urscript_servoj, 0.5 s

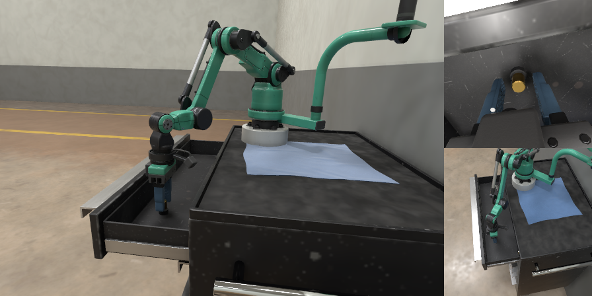R joints -9 68 152 0 90 54, 377 61 31, 1 0 -100, -71 -71 0, 34. Camera 611 577 316, -59 -76 -27, -80 60 3
servoj([-0.1623, 1.1889, 2.6508, -0.0050, 1.5623, 0.9499])
rq_move(139)

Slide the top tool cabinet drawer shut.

servoj([-0.1622, 0.9991, 2.5486, -0.0049, 1.5624, 0.9499])
rq_move(129)
